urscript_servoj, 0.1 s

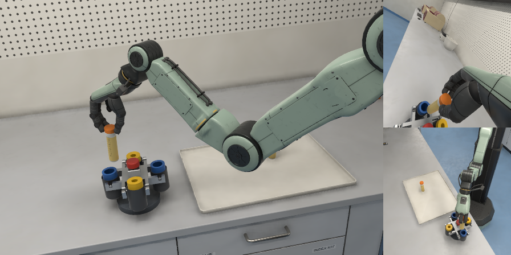R joints -6 39 90 5 -88 -6, 787 106 1181, 9 1 -100, 97 23 9, 26, tips 19 33 148, 31 78 150, 8 78 150, -13 51 67. Torso joints 786. Base. Camera -63 707 1686, 59 -66 -46, -77 -63 -7
servoj([-0.0974, 0.6870, 1.5755, 0.0822, -1.5308, -0.1110])
rq_move(198)
set_thumb([0.019, 0.033, 0.148])
set_index([0.031, 0.078, 0.150])
set_middle([0.008, 0.078, 0.150])
set_ring([-0.013, 0.051, 0.067])
set_torso([0.786])
set_base([0.000, 0.000, 0.0000])

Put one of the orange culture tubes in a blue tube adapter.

servoj([-0.1216, 0.7536, 1.4184, 0.0674, -1.5127, -0.0926])
rq_move(230)
set_thumb([0.022, 0.050, 0.144])
set_index([0.029, 0.068, 0.147])
set_middle([0.008, 0.069, 0.147])
